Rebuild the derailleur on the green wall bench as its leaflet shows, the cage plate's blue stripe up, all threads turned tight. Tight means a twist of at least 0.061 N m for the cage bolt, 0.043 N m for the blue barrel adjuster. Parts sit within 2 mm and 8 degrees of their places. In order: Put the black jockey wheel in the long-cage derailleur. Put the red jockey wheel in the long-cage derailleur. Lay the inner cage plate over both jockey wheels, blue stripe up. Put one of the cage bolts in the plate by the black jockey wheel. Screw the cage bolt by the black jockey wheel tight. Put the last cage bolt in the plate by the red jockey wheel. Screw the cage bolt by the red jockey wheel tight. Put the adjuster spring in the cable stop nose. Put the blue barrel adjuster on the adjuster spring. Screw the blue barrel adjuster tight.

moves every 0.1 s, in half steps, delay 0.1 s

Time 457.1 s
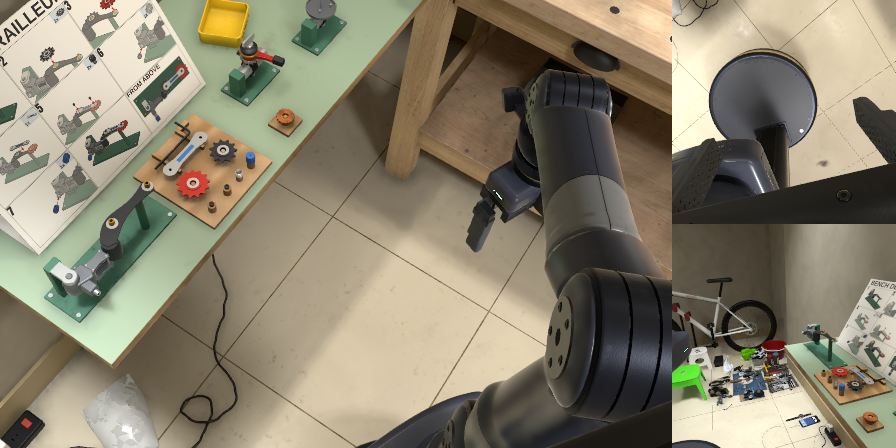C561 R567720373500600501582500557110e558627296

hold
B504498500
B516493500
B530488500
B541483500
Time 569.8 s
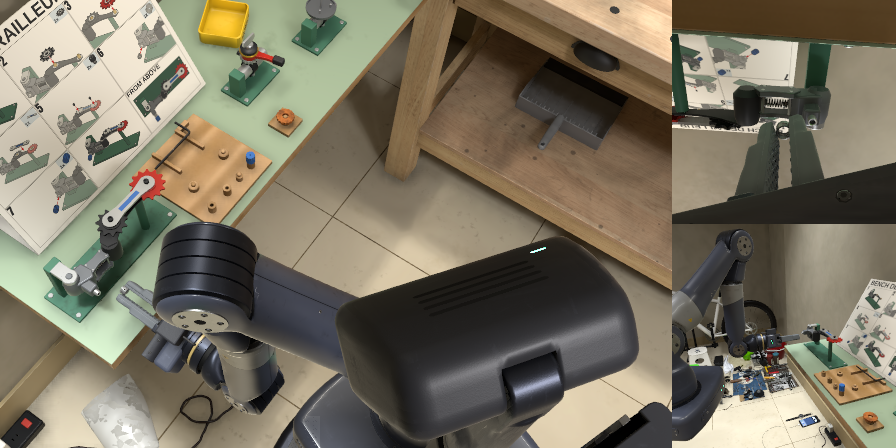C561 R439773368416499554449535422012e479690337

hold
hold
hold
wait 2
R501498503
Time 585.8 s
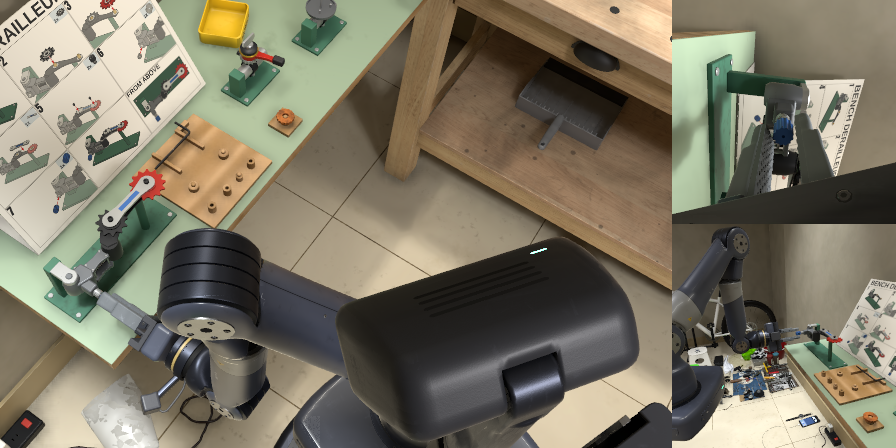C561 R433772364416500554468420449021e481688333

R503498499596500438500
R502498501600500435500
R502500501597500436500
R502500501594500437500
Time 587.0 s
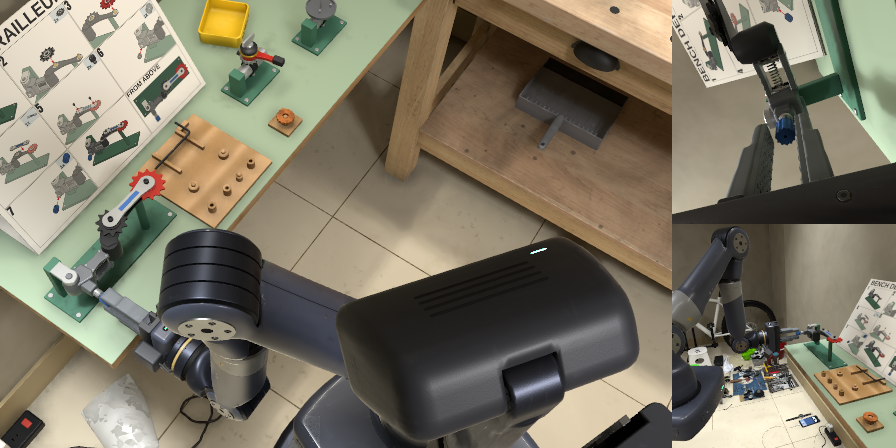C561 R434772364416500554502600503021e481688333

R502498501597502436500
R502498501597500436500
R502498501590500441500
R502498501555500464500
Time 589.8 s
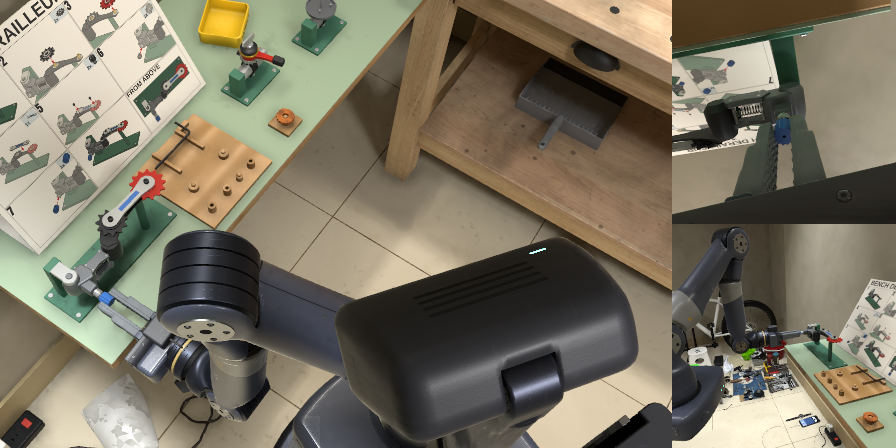C561 R433772364416501554446489416014e481688333

R502496501404500567500
R502496501404500567500
R502496501405500565500
R502496501403500564500
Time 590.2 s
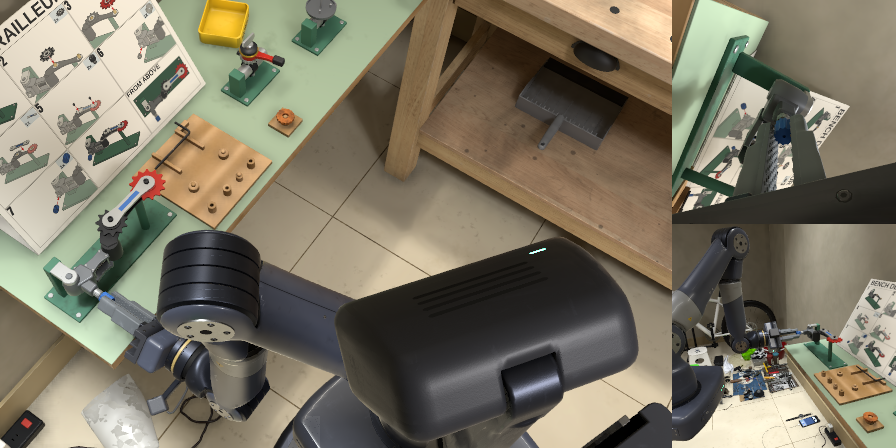C561 R433772364416500554466423447014e481688333

R502498501405500565500
R502498501404500567500
R502498501402500566500
R502498501402498566500
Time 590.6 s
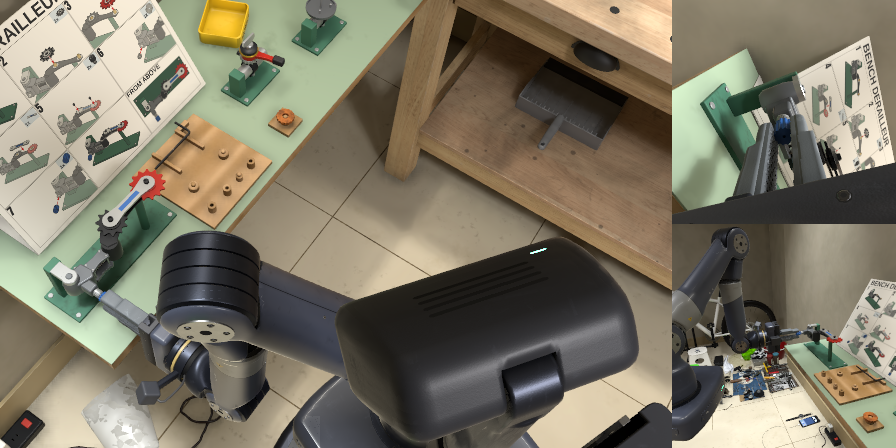C561 R433772364416500554510402516014e481688333

R502498501405498565500
R502498501403500564500
R502498501408500560510
R502498501444500538507
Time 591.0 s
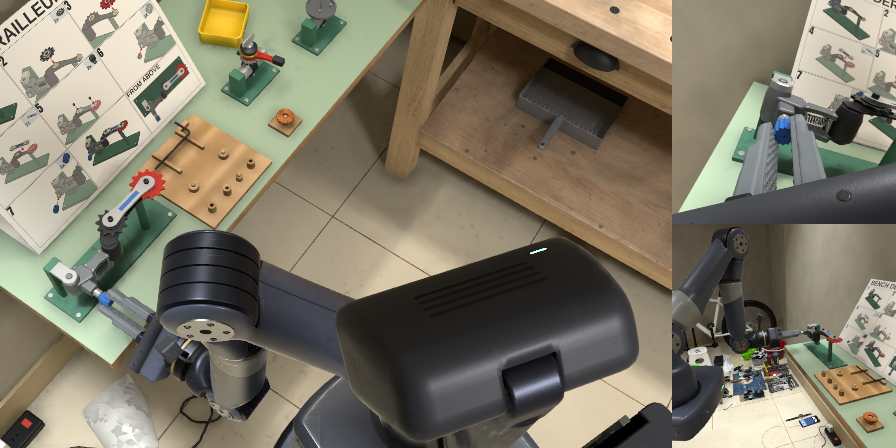C561 R433772364416500554550463578014e481688333

R502500501482500513500
hold
R502498501506500497500
R502498501541500474500
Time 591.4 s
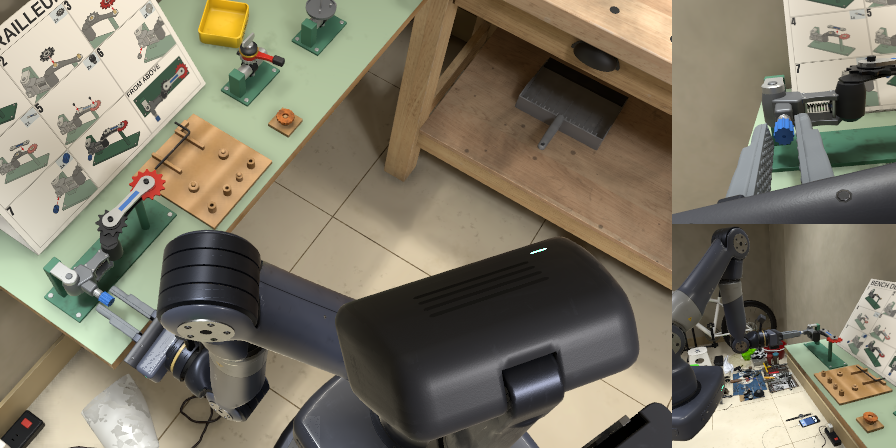C561 R433772364416500554553482583021e481688333

R502498501577500448500
R502500501594500437500
R503498499597500436500
R503498499597500436500
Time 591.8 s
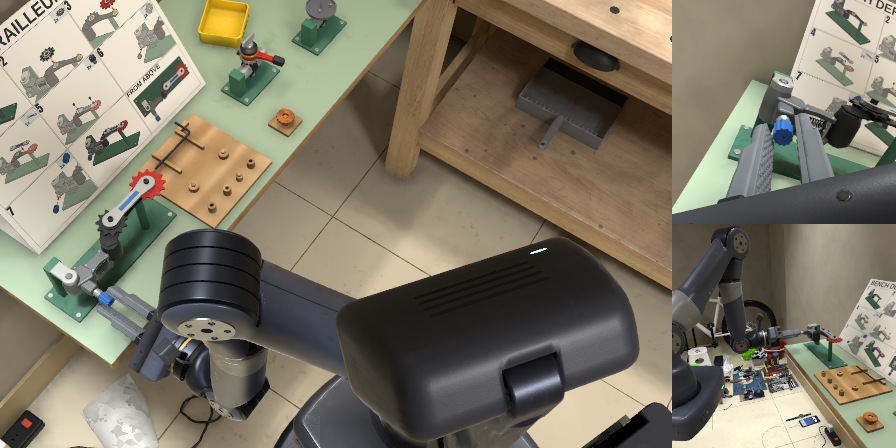C561 R433772364416500554539430560021e481688333

R502498501597502436500
R502500501597502436500
R501500498597500436500
R502498501596500438500
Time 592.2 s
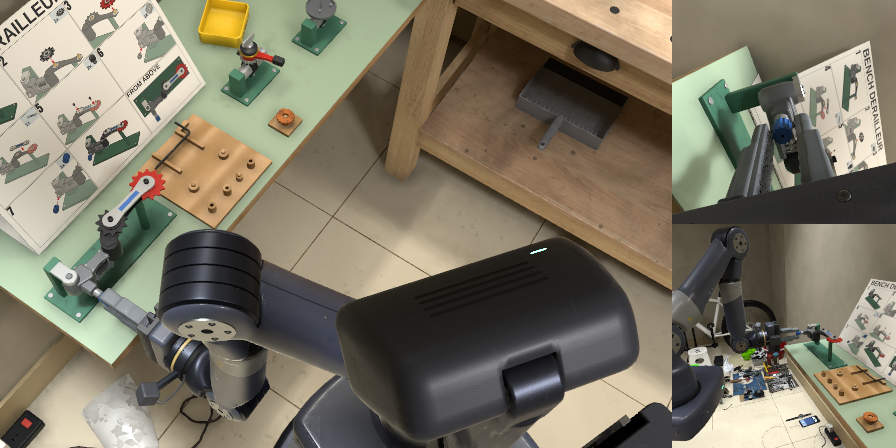C561 R433772364416500554495400492021e481688333

R502498501597500436500
R502500501597500436500
R502498501599500437500
R502498501597500436500
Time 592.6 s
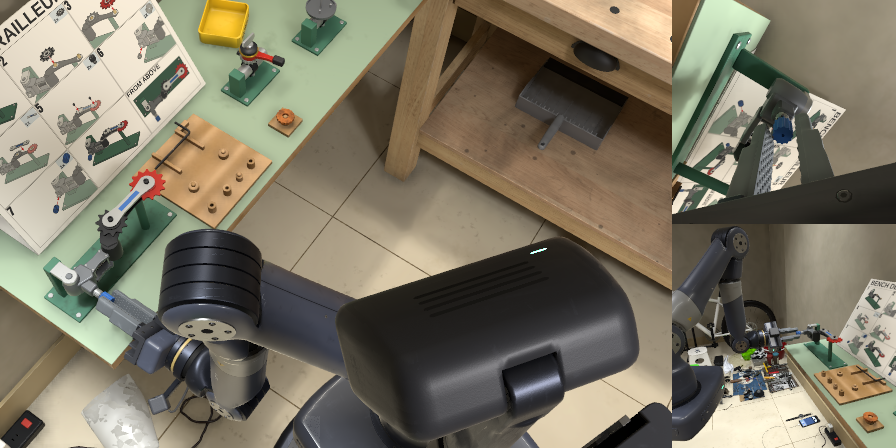C561 R433772364416500554455444430021e481688333

R503498499596502438500
R503498499596500438500
R500500500597500436500
R502498501597500436500
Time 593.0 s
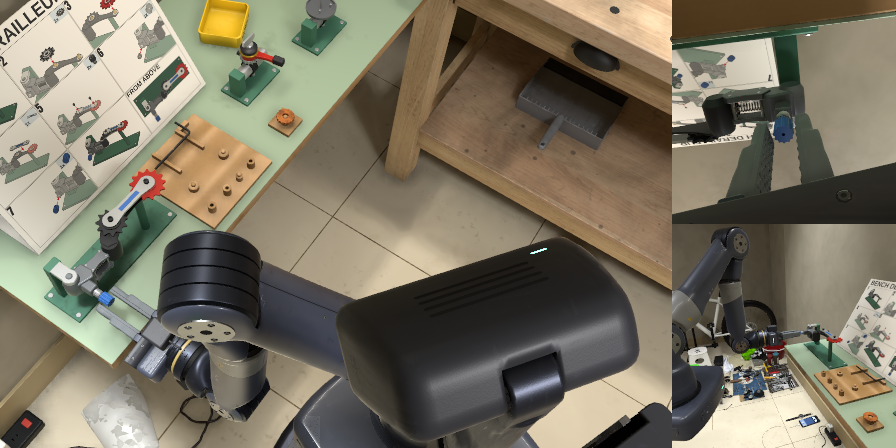C561 R433772364416500554448528419021e481688333

R502498501596500438500
R502498501597500436500
R502500501598502434500
R503500499597502436500
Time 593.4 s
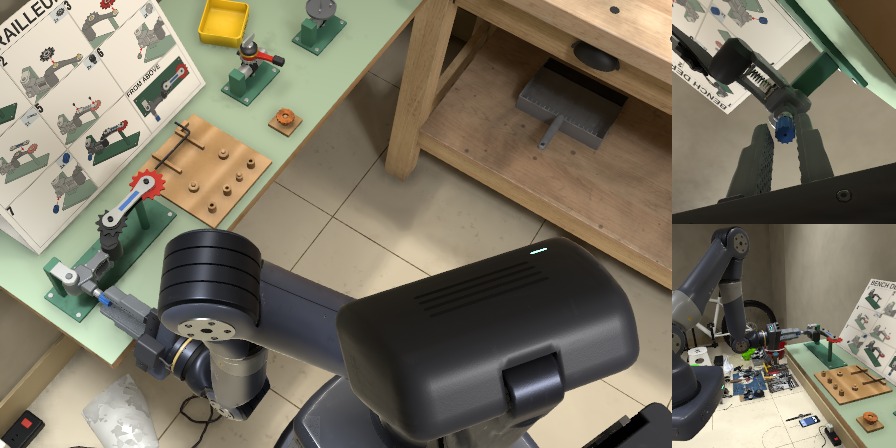C561 R433772364416500554485596476021e481688333

R503500499597500436500
R502498501597500436500
R502498501597500436500
R500498500597500436500
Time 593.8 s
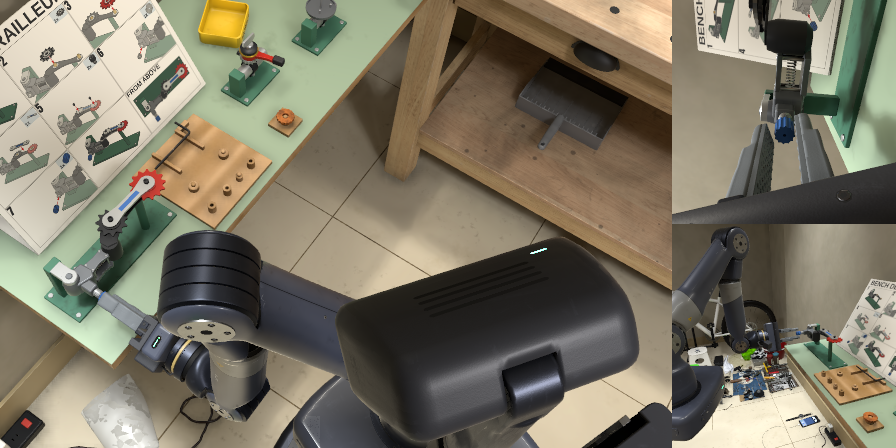C561 R433772364416500554525588539021e481688333

R502498501590500441500
R502498501555500464500
R502500501520500488500
hold
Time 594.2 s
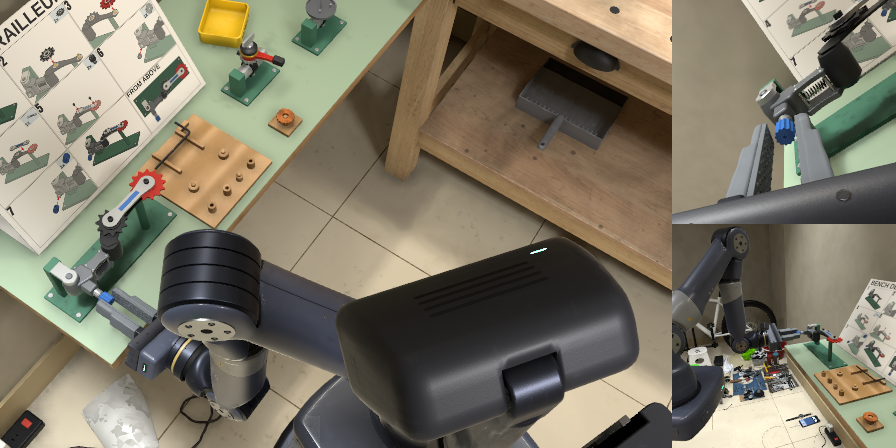C561 R433772364416500554550535579021e481688333

hold
R503498499498500499489
hold
R502498501
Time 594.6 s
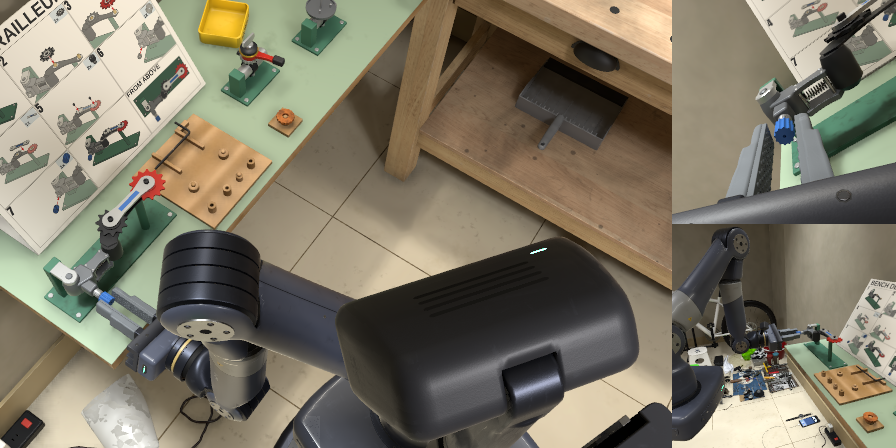C561 R433772364416500554551533580021e481688333

hold
R500498500493500505500
R500498500460500529495
R500498500423500552500
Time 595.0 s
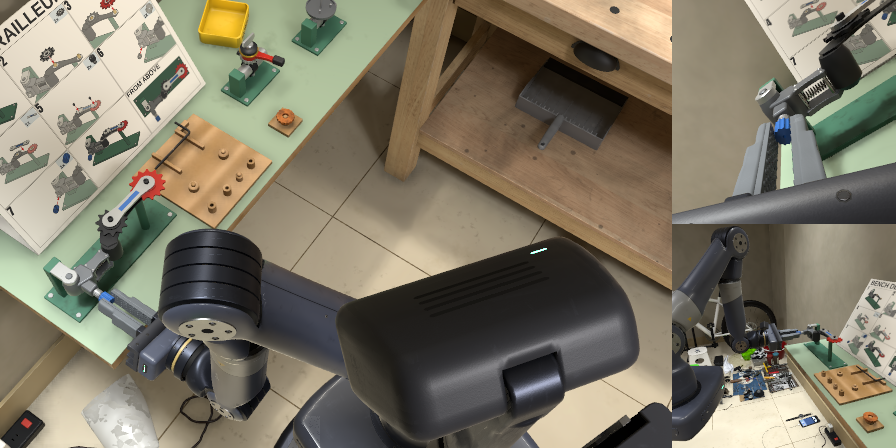C561 R434772364416500554551535579014e481687333

R500498500406500563500
R500498500402500566500
R500498500402498566500
R500498500405498565500
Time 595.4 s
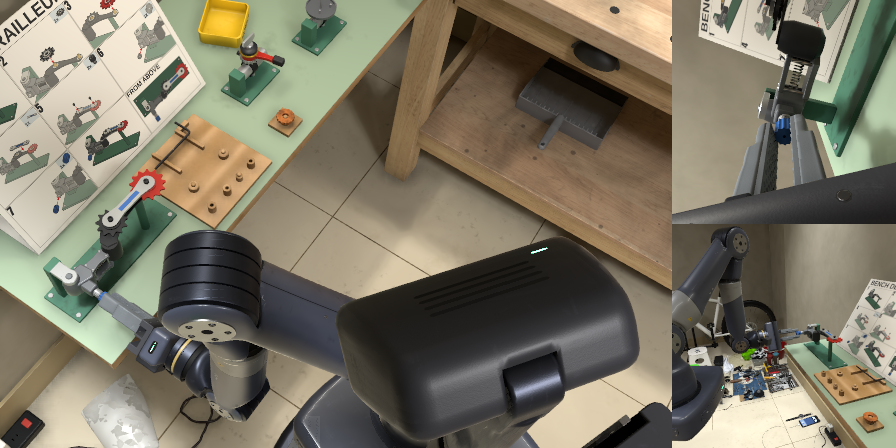C561 R434772364416500554523591534014e481688333

R500498500402500566500
R500496500402500566500
R500496500402498566500
R500496500402498566500
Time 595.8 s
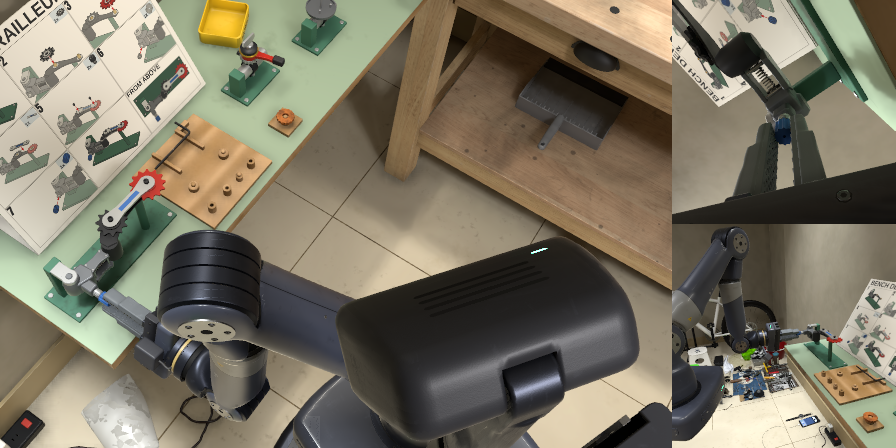C561 R434772364416500554476590463014e481688333

R500496500401500568500
R500496500405500565500
R500496500405500565500
R500494500405500565500
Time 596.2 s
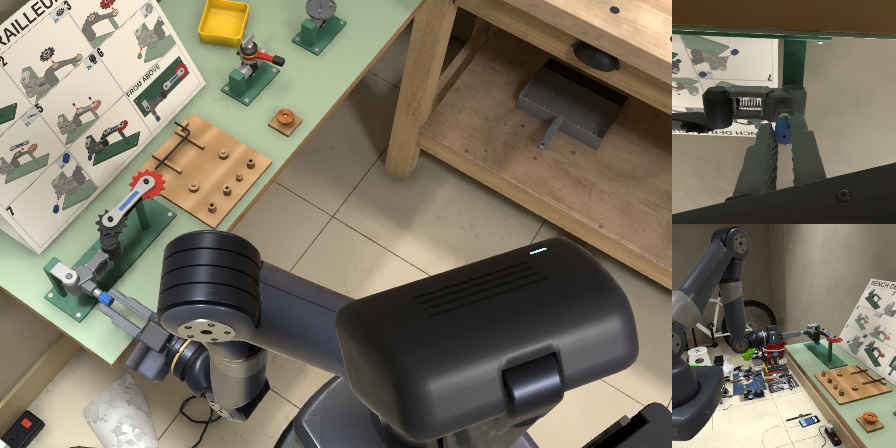C561 R433772364416500554447522418014e481688333

R500494500404500567500
R500494500401498568500
R502496501402498566500
R502496501404500567500
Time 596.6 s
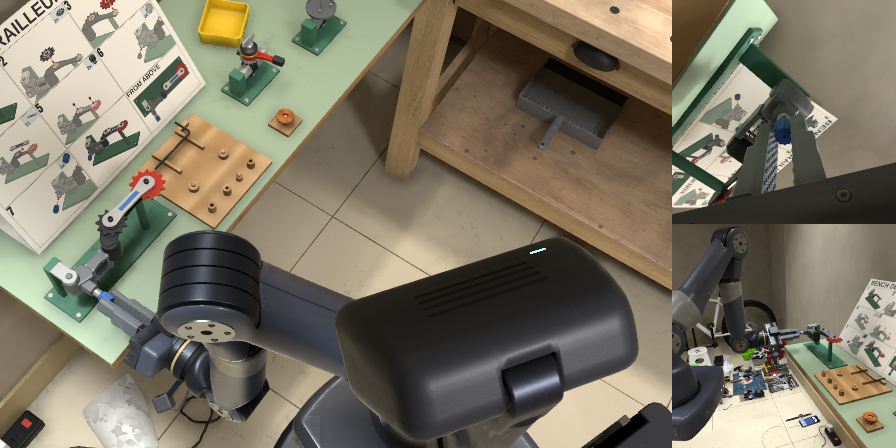C561 R433772364416501554457439434014e481688333

R502496501404500567500
R502496501405500565500
R502496501406500563500
R502496501402500566500
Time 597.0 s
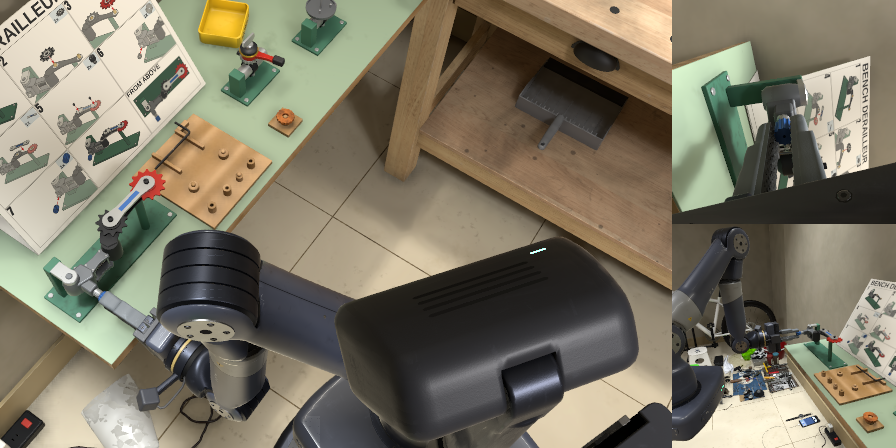C561 R433772364416500554505400507014e481688333

R502498501402500566500
R502498501402500566500
R502498501402500566500
R502498501409498561510
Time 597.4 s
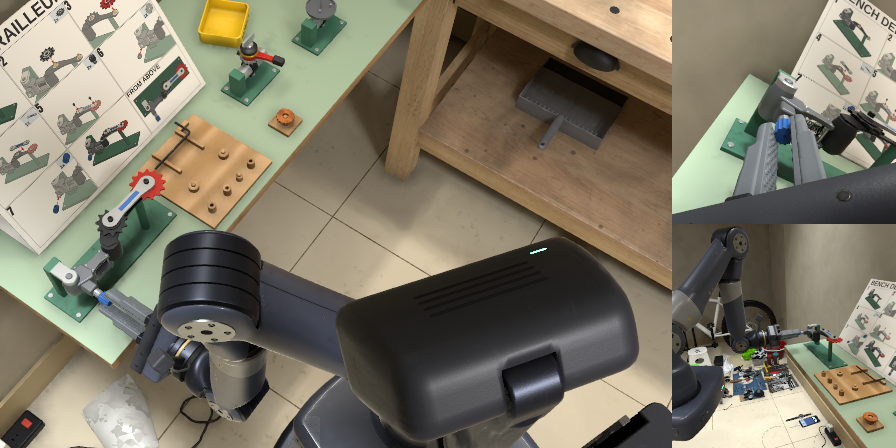C561 R433772364416500554541435564014e481688333

R502498501444498538507
R502498501482500513500
hold
R500500500506500497500
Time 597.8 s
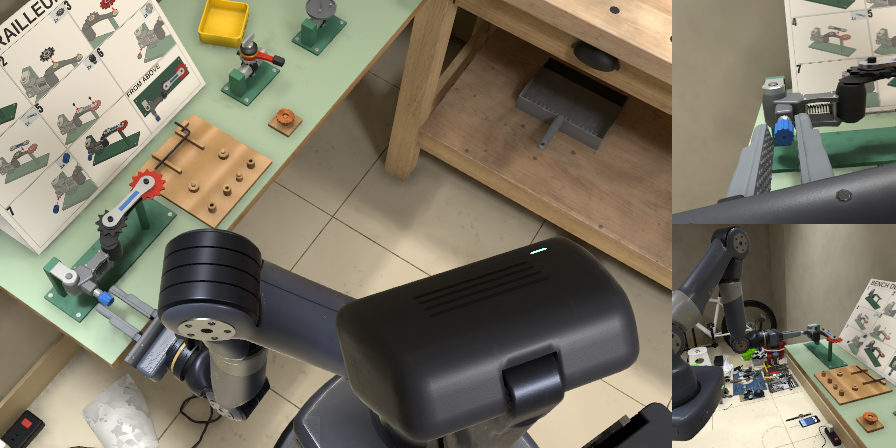C561 R433772364416500554553482583021e481688333

R502500501541500474500
R502498501577500448500
R502498501594502437500
R503498499597502436500
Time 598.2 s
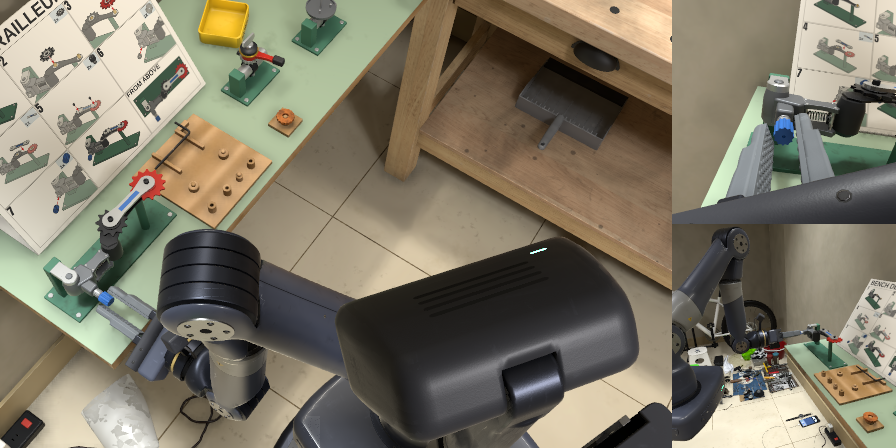C561 R433772364416500554546448572021e481688333

R503500499600500435500
R502500501598500434500
R502500501594500437500
R500498500597500436500
